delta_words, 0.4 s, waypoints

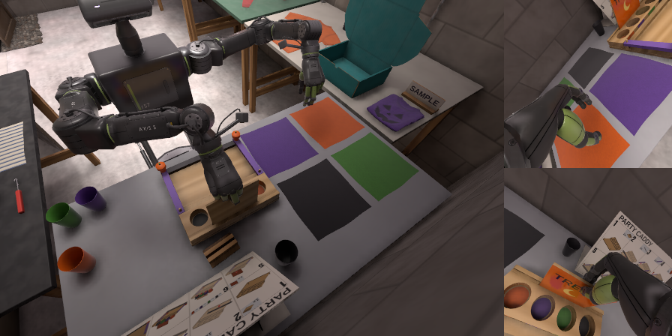R -43 550 283, 4 100 -2, 49 -4 -87, 0, tips 14 38 125, 21 53 126, 6 54 125, -10 43 56, -22 42 51. L 214 580 731, 0 100 0, -21 0 98, 56, tips 15 -11 125, 24 -82 125, 6 -82 125, -10 -41 66, -21 -39 60. Base. Camera 725, 1 83 56, 100 -1 0

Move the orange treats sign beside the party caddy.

R right 1 down 9 away 1 tipaway 0 close 1t503522491i499485494m499491496r500499500l501500500 L right 0 close 1t500500500i500500500m500500500r500500500l500500500
